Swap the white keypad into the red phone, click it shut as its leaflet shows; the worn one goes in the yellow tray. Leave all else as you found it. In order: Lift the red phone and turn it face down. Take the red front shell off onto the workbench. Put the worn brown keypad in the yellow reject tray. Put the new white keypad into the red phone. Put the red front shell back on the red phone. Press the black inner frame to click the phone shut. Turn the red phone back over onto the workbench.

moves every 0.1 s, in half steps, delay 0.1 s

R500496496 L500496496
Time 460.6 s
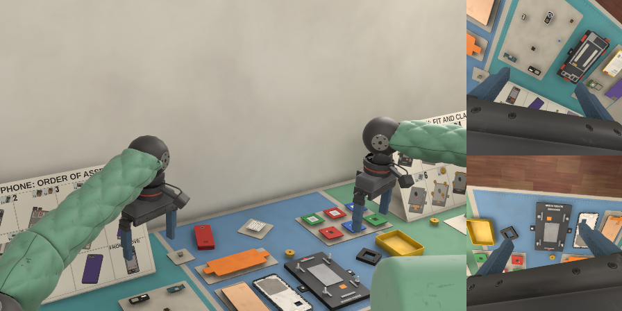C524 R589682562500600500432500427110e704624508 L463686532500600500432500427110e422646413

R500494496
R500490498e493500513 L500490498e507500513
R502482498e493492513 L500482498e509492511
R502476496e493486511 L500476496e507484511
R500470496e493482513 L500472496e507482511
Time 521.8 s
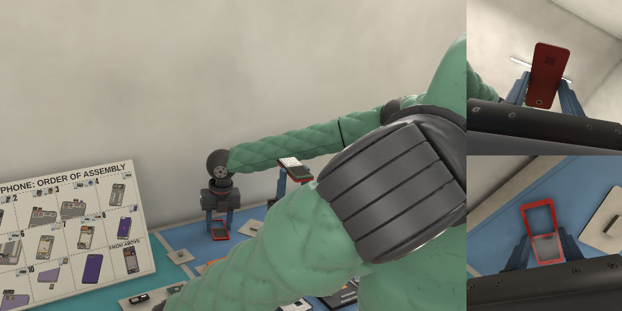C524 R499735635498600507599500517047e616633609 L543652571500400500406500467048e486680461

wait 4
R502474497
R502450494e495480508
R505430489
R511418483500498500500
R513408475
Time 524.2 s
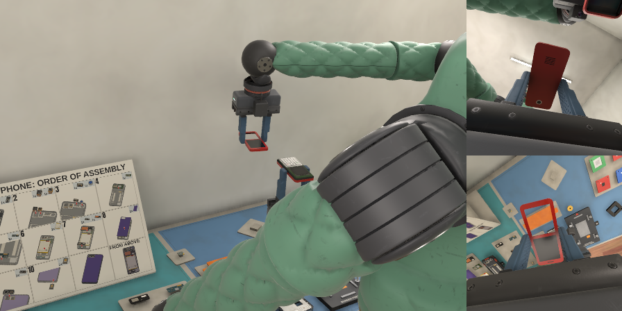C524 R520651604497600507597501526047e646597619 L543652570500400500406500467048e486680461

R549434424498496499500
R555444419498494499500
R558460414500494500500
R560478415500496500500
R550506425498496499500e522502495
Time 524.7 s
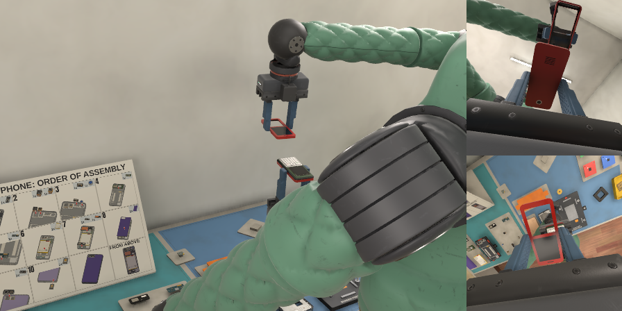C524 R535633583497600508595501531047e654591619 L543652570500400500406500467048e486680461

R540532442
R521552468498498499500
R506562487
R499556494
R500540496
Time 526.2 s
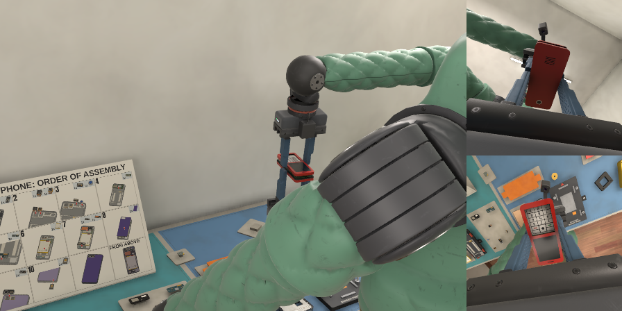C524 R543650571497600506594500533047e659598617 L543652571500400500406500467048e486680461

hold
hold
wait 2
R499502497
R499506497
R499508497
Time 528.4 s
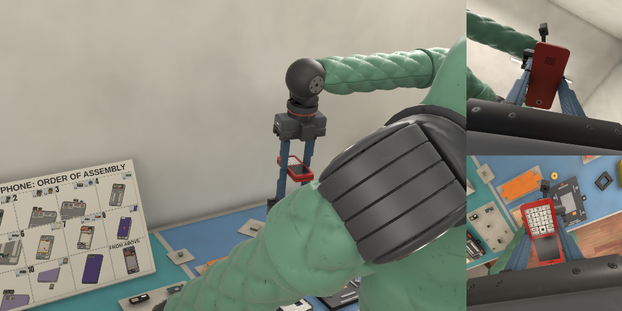C524 R543652571498600506594500533047e659599617 L543652571500400500406500467048e486680461

hold
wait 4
R500496496
R500498496
hold
hold
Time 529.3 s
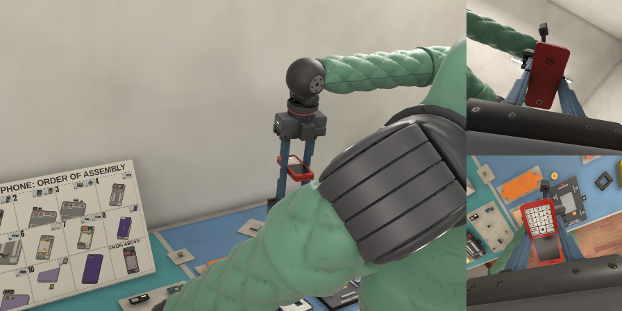C524 R543651571498600507594500533047e659598617 L543652571500400500406500467048e486680461

hold
R499496497500500500511
hold
hold
hold
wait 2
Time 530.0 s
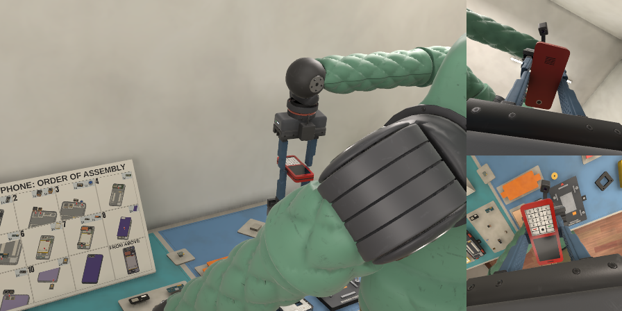C524 R543651571498600506594500533058e659598617 L543652570500400500406500467048e486680461

hold
R500498496
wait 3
R499474494
R499452494
R500444496
R503446495498500499500
R507448497492500497500
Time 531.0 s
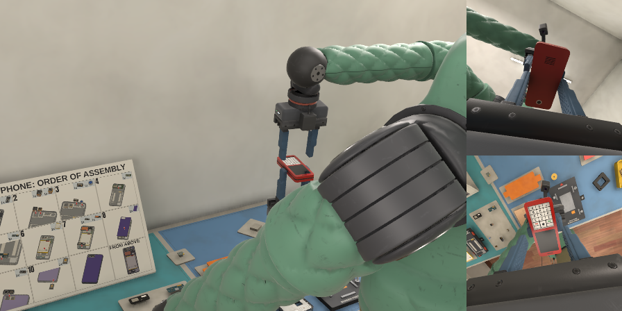C524 R543644571497600506594500533058e659595618 L543652570500400500406500467048e486680461

R514450504489500495500 L498492499
R539450525491500496500 L493474515492500497500
R562454544497500498500 L487454532482500495500
R576466556 L481436545472500492500
R581480559 L474426555466500490500
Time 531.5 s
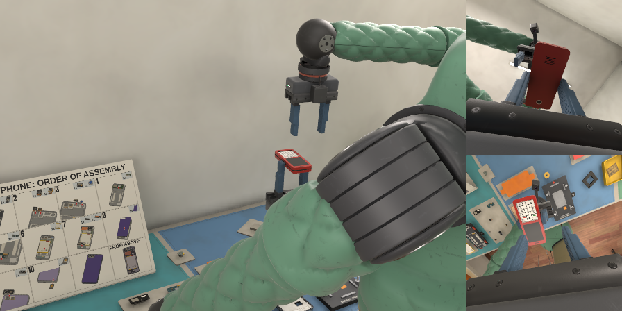C524 R551631577500600500594500533058e670589616 L542648575498400507406500467048e484679461

R581488562 L466428561463498491500
R580494564 L460436562462498490500
R576496563 L457450560463500488500
R579496565 L452456560462500490500
R582496565 L452466557462500490500
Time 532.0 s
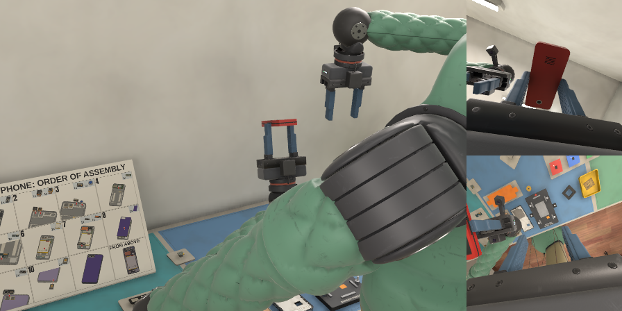C524 R574628594500600500594500533058e698583604 L532631592489409539406498466048e478675459

R582496565 L453476555460500488500
R575496560 L450486551460498488500
R565496551 L451492547462498490500
R549496539 L447504545462500490500
R531496525 L446510544462500490500
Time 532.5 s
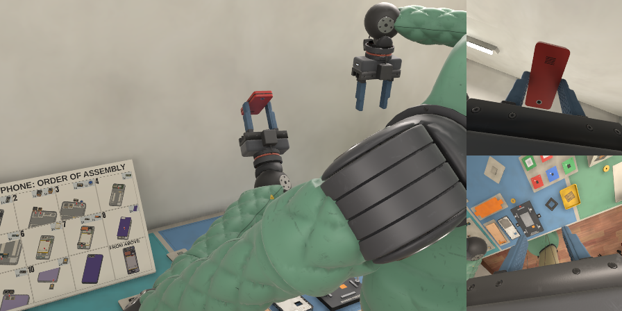C524 R595628612500600500594500533058e719577590 L519625607480430569406495467048e475675456

R514496511 L447518542462498490500
L450524537462498490500e495492508
L452532534462500490500e482482510
L452536531462500490500e475472513
L455542526462500490500e469462516
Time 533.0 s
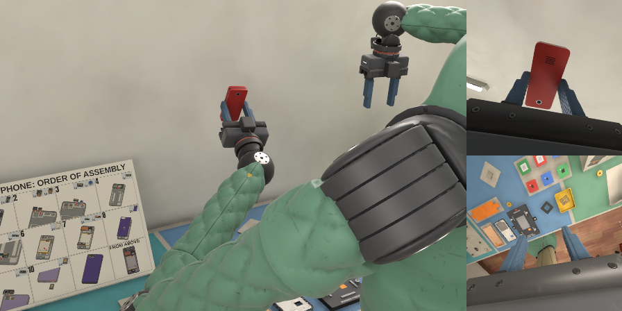C524 R599628616500600500594500533058e722576587 L505632619474461588405492469048e472674455

L456544524462500490500e459450519
L460552522462500490500e457444522
L462554518462500490500e458440525
L464558515462500490500e460438525
L466560512462500490500e466438528
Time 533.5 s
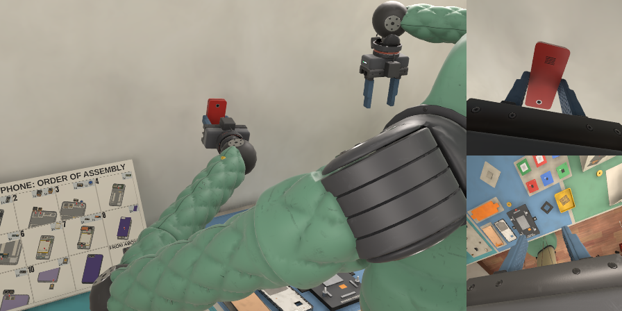C524 R599628616500600500594500533058e722576587 L494646627472497596404491472048e461661457

L470562509462500490500e469438530
L475564505462500490500e475440531
L475566503462500490500e480442535
L479566499462500490500e487446535
L483566496462500490500e494450539
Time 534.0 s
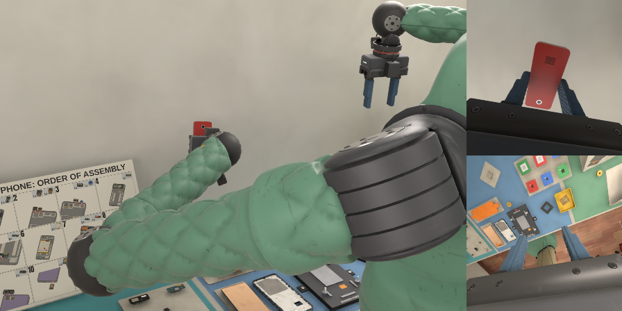C524 R599628616500600500594500533058e722576587 L486665630474533590404491475048e452646462

L487564494462500490500e500456540
L491566492462502490500e506462542
L495564490463502488500e512468544
L497562486463500488500e518474545
L499560483463500491500e523480546
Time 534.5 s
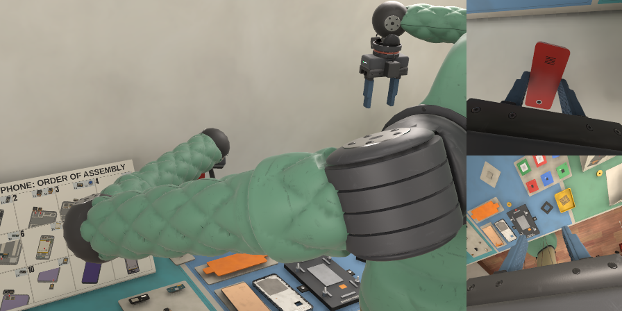C524 R599628616500600500594500533058e722576587 L482684629479566572402492479048e450635470

L505558482462500490500
L506554480462500490500
L507552478462502490500
L512550477463502491500
L515548476463500491500
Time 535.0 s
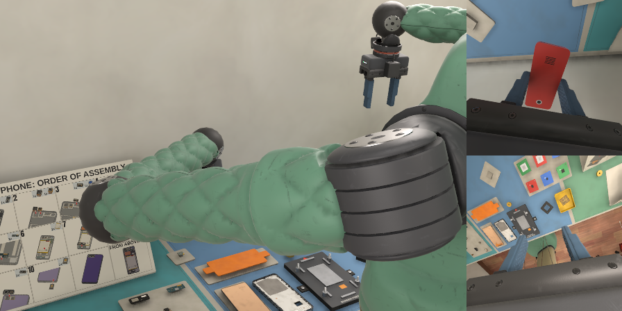C524 R599628616500600500594500533058e722576587 L483701625487589544402495482048e456632479

L514546478463500491500
L516548482463500488500
L519552489464500489500e586506574
L518562502471500493500e602508578
L512570510479500496500e617516577
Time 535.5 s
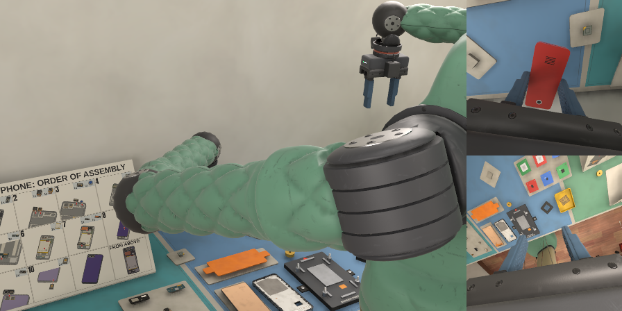C524 R599628616500600500594500533058e722576587 L487717621498599510401499484048e470633492

R500498496 L508566505488500497500e603520559
L503550499e573516538
L499532494
L500518493
L499506494
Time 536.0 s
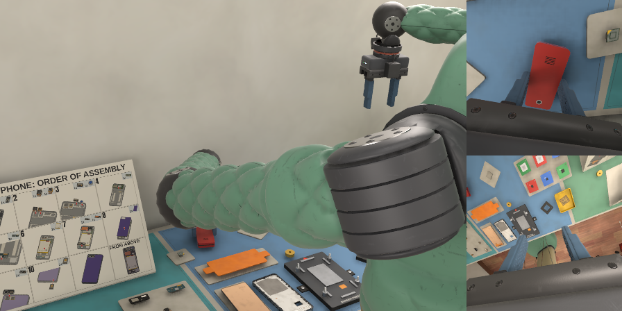C524 R599628616500600500594500533058e722576587 L489733623500600500401500484048e485638501

hold
hold
hold
hold
L500496496500500500516
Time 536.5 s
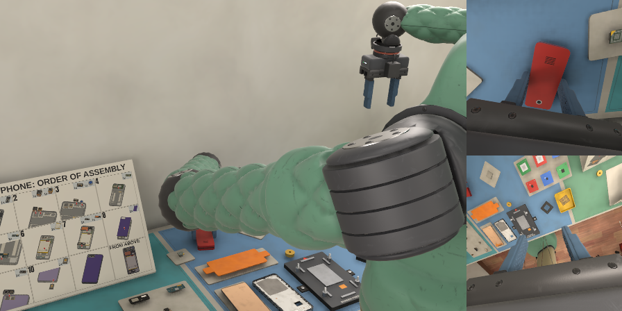C524 R599628616500600500594500533058e722576587 L489734623500600500401500484048e486638501

hold
hold
hold
hold
hold
L500476496
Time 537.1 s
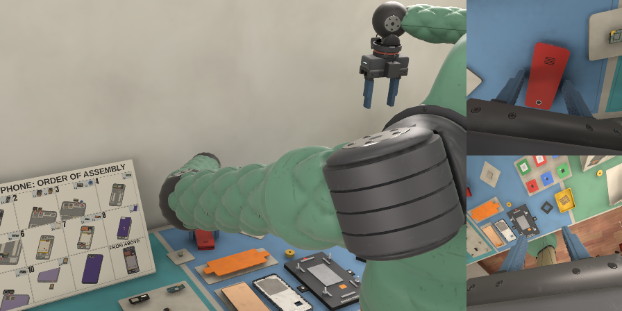C524 R599628616500600500594500533058e722576587 L489734623500600500401500484064e487638501

L499454497
L499438497
L500428496
L500414496
L500408496e486460510
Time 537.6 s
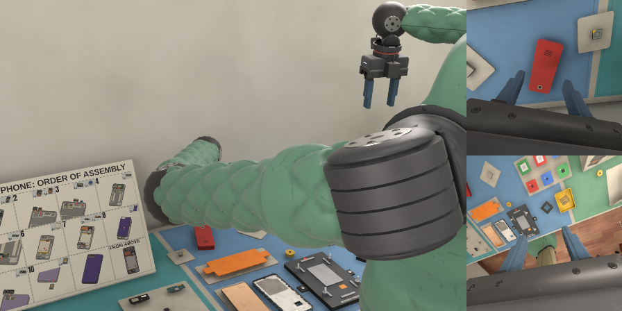C524 R599628616500600500594500533058e722576587 L489720623500600500401500484064e480634499

L502414497e491458513
L499422497
L502442497
L501458498
L499478497
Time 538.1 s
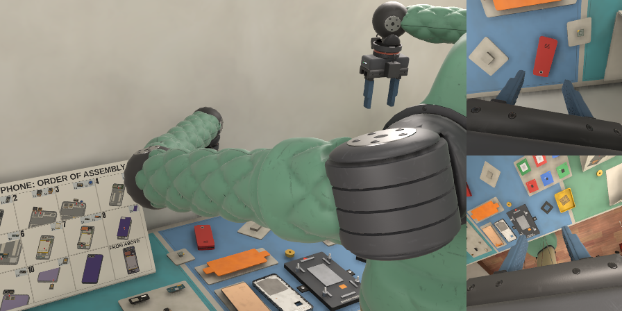C524 R599628616500600500594500533058e722576587 L489701623500600500401500484064e471625497

hold
hold
hold
hold
hold
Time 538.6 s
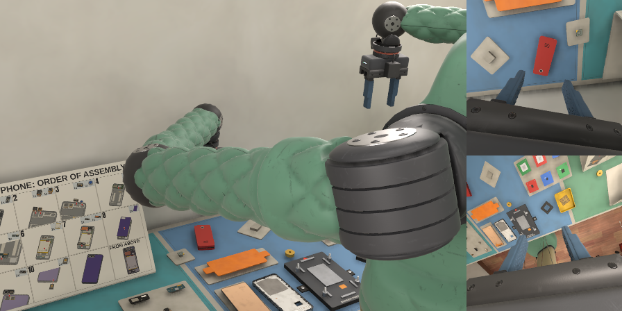C524 R599628616500600500594500533058e722576587 L489699623500600500401500484064e471624497

hold
hold
hold
hold
hold
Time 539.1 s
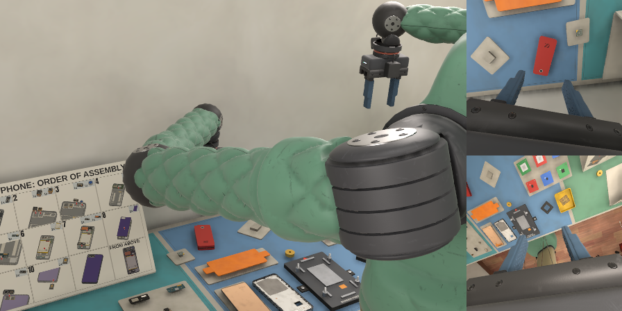C524 R599628616500600500594500533058e722576587 L489699623500600500401500484064e471624497

done
